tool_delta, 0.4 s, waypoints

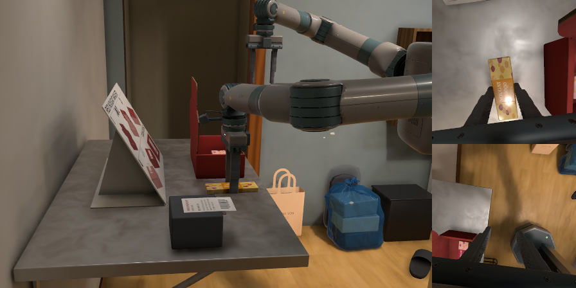R 180 209 1642, 0 100 0, 99 0 14, 62. L 56 453 1171, 0 100 -1, -17 1 98, 49. Base. Camera 468, 1 27 96, 100 -2 0

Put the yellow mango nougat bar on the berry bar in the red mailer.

R500500500500500500500 L500501482500500503498 B500500500
